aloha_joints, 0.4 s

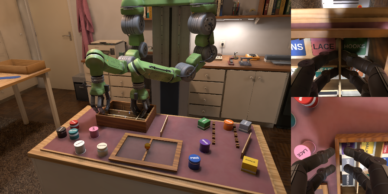R joints 6 -19 78 55 117 152 -68, 482 -238 924, 0 0 -100, -100 1 0, 15, tips 18 -15 146, 18 15 146, -18 15 146, -18 -16 146. L joints -43 -15 61 65 122 145 73, 371 -74 864, -1 2 -100, 4 100 2, 0, tips 18 8 146, 18 -8 146, -18 -7 146, -18 9 146. Torso joints 705. Base. Camera 1259 251 1374, -87 -29 -40, -30 95 -3
[-0.758, -0.261, 1.059, 1.131, 2.124, 2.531, 1.275, 0.00, 0.018, 0.008, 0.146, 0.018, -0.008, 0.146, -0.018, -0.007, 0.146, -0.018, 0.009, 0.146, 0.098, -0.324, 1.366, 0.952, 2.037, 2.648, -1.190, 0.12, 0.018, -0.015, 0.146, 0.018, 0.015, 0.146, -0.018, 0.015, 0.146, -0.018, -0.016, 0.146, 0.705, 0.000, 0.000, 0.000]

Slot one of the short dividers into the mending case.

[-0.758, -0.262, 1.060, 1.130, 2.122, 2.532, 1.273, 0.06, 0.018, 0.013, 0.146, 0.018, -0.013, 0.146, -0.018, -0.011, 0.146, -0.018, 0.013, 0.146, 0.098, -0.324, 1.367, 0.952, 2.036, 2.648, -1.190, 0.12, 0.018, -0.015, 0.147, 0.018, 0.015, 0.146, -0.018, 0.015, 0.146, -0.018, -0.016, 0.146, 0.705, 0.000, 0.000, 0.000]
